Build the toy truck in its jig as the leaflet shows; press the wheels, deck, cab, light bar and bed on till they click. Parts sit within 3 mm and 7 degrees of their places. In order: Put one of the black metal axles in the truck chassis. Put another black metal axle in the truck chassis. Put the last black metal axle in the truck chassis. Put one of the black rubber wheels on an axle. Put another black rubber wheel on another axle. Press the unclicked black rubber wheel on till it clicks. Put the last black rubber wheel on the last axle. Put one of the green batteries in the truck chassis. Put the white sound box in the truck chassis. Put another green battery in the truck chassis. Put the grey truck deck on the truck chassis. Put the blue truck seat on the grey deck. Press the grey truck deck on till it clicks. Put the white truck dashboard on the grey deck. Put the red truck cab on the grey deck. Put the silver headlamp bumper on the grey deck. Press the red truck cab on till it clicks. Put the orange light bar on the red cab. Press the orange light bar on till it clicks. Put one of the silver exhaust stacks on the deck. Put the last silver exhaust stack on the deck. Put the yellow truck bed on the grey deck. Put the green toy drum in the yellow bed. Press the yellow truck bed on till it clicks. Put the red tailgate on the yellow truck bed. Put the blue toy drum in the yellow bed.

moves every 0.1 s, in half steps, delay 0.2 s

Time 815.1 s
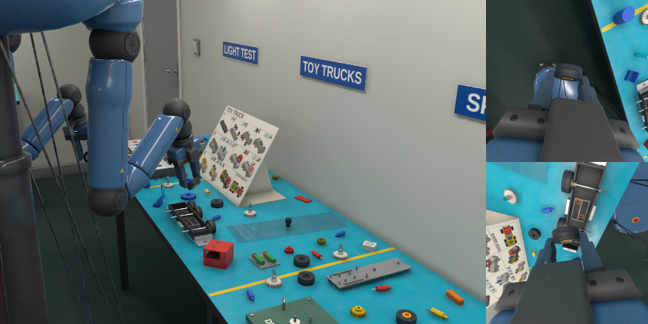C518 R460627598513597521433524430042e417610526 L368627653512597520598492480042e325610582

B470480518
B466476521
B462473524
B460472526
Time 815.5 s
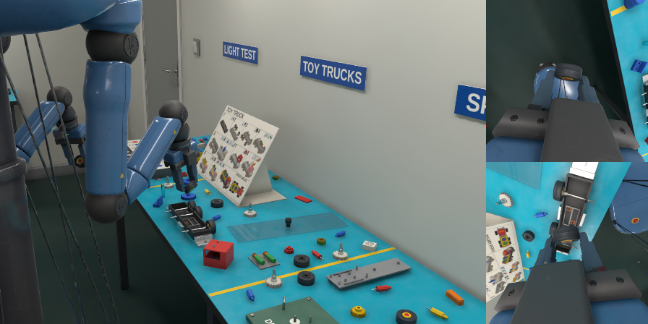C518 R459626587511597522437524426042e420610513 L363627637511597521599492486042e325610563

B457471528
B456469529
B455468529
B456469528
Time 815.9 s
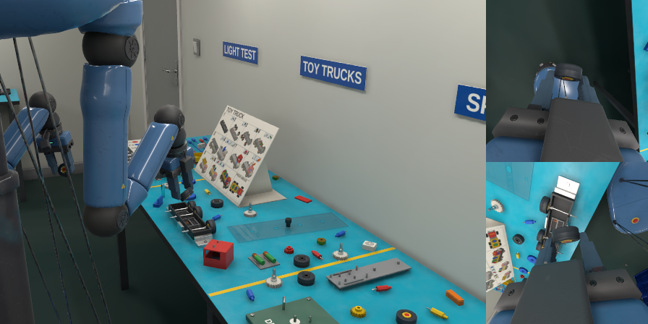C518 R457627574510597522442524422042e423610499 L358627616509597522599492493042e325610543

B458471527
B461473525
B465476523
B469479520
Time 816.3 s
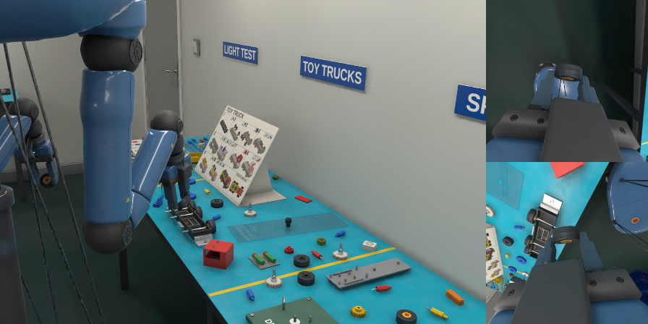C518 R457626555507597523450524417042e431610476 L354626588507597523600492503042e329610509

B474483517
B480487513
B487491509
B494495504
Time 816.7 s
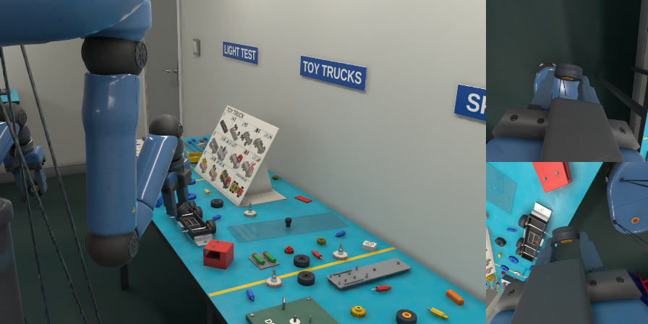C518 R457626546506597524454524414042e435610467 L353626574506597524599492508042e331610496

hold
hold
hold
hold
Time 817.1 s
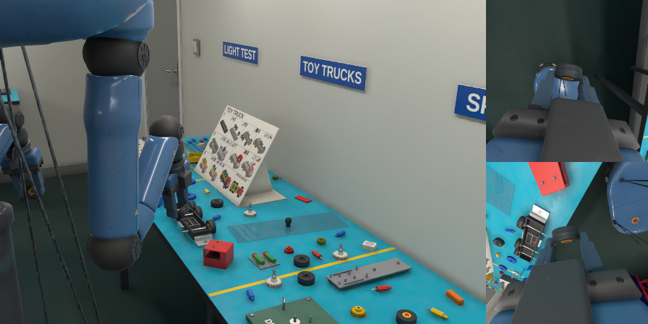C518 R458627545506597524455524414042e437610464 L353626571506597523599492509042e332610491

hold
hold
hold
hold
